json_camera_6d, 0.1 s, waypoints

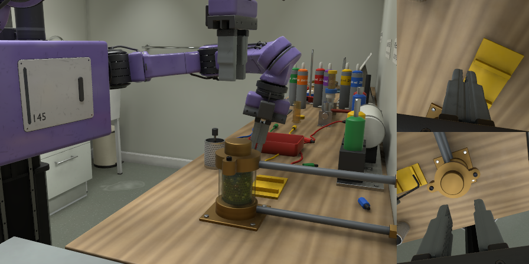R 59 -102 685, 0 98 22, -50 19 -85, 30. L 132 36 916, -21 95 24, 96 25 -13, 4. Base. Camera 323, 0 -98 -22
{"right": {"position": [0.059, -0.102, 0.685], "rotation": [0.869, 0.110, -0.483, -0.496, 0.190, -0.847], "gripper": 0.030}, "left": {"position": [0.132, 0.036, 0.916], "rotation": [0.183, -0.207, 0.961, 0.960, 0.248, -0.129], "gripper": 0.004}, "base": [0.000, 0.000, 0.000]}

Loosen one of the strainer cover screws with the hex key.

{"right": {"position": [0.037, -0.100, 0.688], "rotation": [0.864, 0.115, -0.489, -0.503, 0.187, -0.844], "gripper": 0.030}, "left": {"position": [0.071, -0.016, 0.858], "rotation": [-0.191, -0.208, 0.959, 0.778, 0.564, 0.278], "gripper": 0.000}, "base": [0.000, 0.000, 0.001]}
